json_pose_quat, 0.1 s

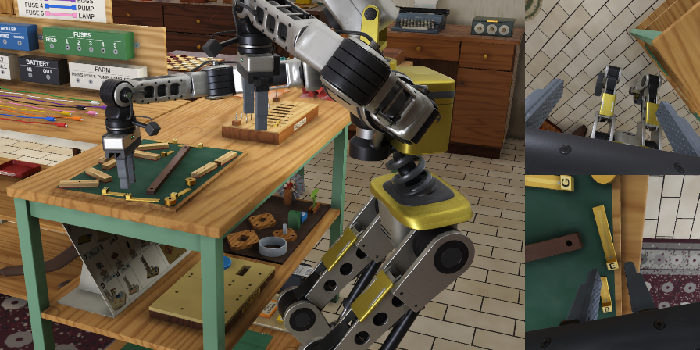R 577 -129 816, -5 2 -100, 36 93 0, 29. L 333 160 1040, 0 0 -100, 0 -100 0, 110. Base. Camera 571 1342 1371, -20 -92 -35, -98 21 1
{"right": {"position": [0.577, -0.129, 0.816], "rotation": [0.025, -0.185, -0.982, -0.006], "gripper": 0.029}, "left": {"position": [0.333, 0.160, 1.040], "rotation": [0.000, 1.000, 0.000, 0.000], "gripper": 0.110}, "base": [0.000, 0.000, 0.000]}

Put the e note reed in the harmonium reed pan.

{"right": {"position": [0.577, -0.130, 0.801]}}
